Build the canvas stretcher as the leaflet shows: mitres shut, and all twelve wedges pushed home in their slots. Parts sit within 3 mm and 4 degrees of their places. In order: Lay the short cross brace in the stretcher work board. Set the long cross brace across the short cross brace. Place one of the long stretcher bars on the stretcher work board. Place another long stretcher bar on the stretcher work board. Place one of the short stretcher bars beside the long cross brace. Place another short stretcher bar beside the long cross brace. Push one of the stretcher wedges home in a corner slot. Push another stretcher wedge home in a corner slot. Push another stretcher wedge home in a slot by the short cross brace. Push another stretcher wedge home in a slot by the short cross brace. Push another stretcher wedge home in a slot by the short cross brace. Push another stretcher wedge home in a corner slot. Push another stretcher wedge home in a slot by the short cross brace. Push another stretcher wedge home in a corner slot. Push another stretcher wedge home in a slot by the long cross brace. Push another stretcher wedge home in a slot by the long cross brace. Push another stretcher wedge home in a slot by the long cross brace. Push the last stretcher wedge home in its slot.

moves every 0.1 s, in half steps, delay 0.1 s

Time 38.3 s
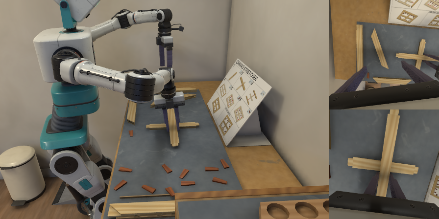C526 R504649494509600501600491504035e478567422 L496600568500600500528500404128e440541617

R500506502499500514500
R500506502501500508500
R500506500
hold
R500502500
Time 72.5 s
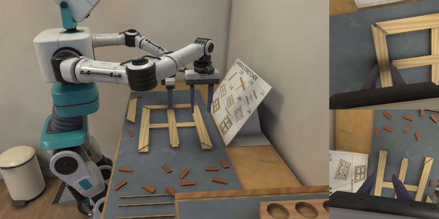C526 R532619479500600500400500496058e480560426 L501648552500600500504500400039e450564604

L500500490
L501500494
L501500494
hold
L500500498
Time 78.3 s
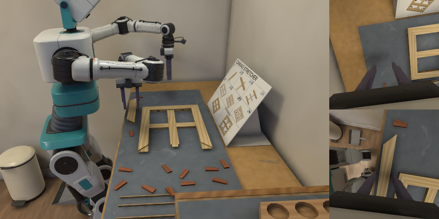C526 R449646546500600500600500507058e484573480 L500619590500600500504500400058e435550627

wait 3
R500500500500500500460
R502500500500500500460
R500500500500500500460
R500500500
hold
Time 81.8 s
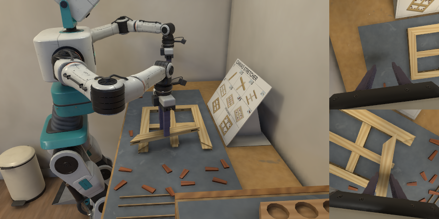C526 R496635464499600501530501404039e458565399 L501619590500600500504500400058e435550627

R537516434498530500500
R527528452498522498500
R517534473498514498500
R506536489
R503532496
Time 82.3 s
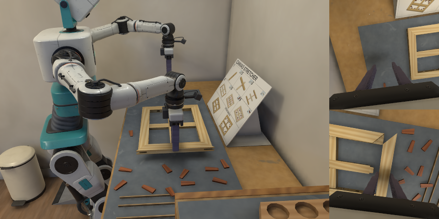C526 R505641447500600500504500400039e452565395 L500619590500600500504500400058e435550627

R500522500
R500512500
R500506500
hold
hold
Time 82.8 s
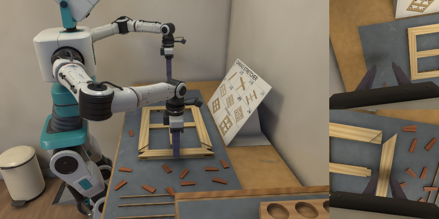C526 R505647447500600500504500400039e452566395 L500619590500600500504500400058e435550627

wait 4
R500502500
R500504502
R501506506
R500504512
R499502516
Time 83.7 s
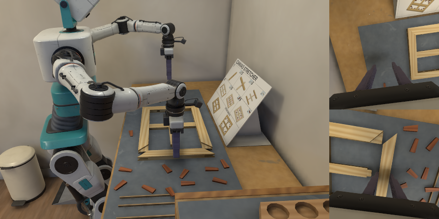C526 R505648448500600500504500400039e453567395 L500619590500600500504500400058e435550627

R498502520
R498502520
R498502520
R498502520e511496506
R498502520
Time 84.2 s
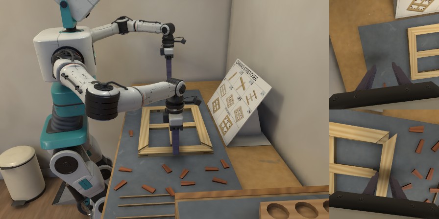C526 R505648453500600500504500400039e456568397 L500619590500600500504500400058e435550627

R500502520
R499502518
R499500514
R500500510
R501500506
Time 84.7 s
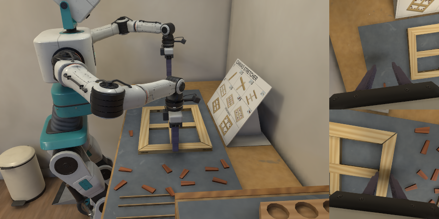C526 R504648458500600500504500400039e459567400 L501619590500600500504500400058e435551627

R499500504
R499500504
hold
hold
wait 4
R500500500502500500519
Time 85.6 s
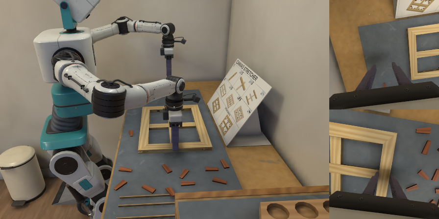C526 R504648459500600500504500400039e459567400 L500619590500600500504500400058e435551627

hold
hold
hold
hold
R500500500
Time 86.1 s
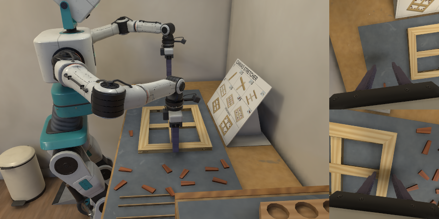C526 R504648459500600501504501400058e459567400 L500619590500600500504500400058e435551627

R500496500
R500490500
R503482496500502500500
R508476489500504500500
R516474479500506500500
R527474462498510500500
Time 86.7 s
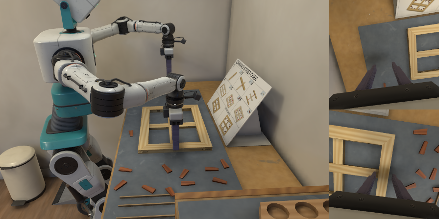C526 R505644458500600501503501400058e458567399 L500619590500600500504500400058e435551627

R540482446498516500500
R549492434500520500500
R555496425500522500500
R557498421500524500500
R557500421500524500500
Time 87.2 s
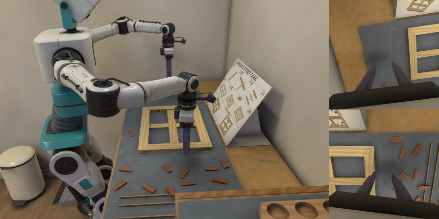C526 R517640442500600500487500401058e456566398 L500619590500600500504500400058e435551627

R560502419498524500500
R559502421498522500500e516494513
R554504427498520498500
R548506438498518498500
R537508452498514498500
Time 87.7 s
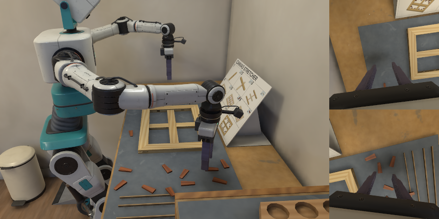C526 R532640420499600501465501406058e460565401 L501619590500600500504500400058e435551627

R524510468498510498500
R513510482498506500500
R507506493
R502504498
hold
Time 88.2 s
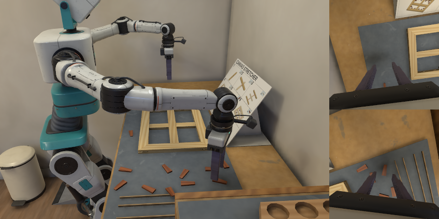C526 R538642412499600501457500410058e464567405 L501619590500600500504500400058e435551627

hold
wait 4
R500500500500500500472
hold
hold
hold
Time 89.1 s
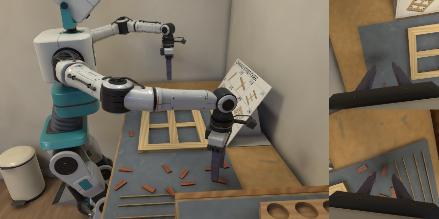C526 R538642412500600500458500409048e464567404 L500619590500600500504500400058e435551627

hold
hold
R500504500
R500510500
R500520498
R500530498498502498500
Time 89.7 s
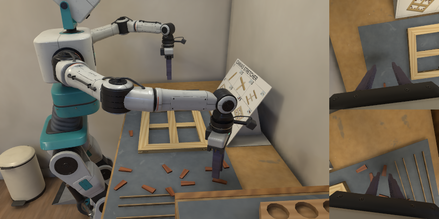C526 R538643412500600500457500409030e464567405 L500619590500600500504500400058e435551627

R500532500
R500524500500500500500
R500514500
hold
hold
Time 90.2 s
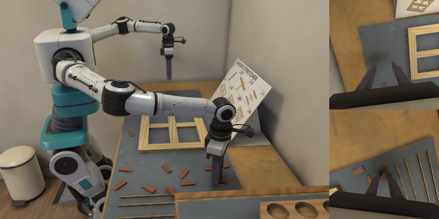C526 R538650412500600500457500410030e465569405 L501619590500600500504500400058e435551627

hold
R500500500500500500485
hold
hold
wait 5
R500496500
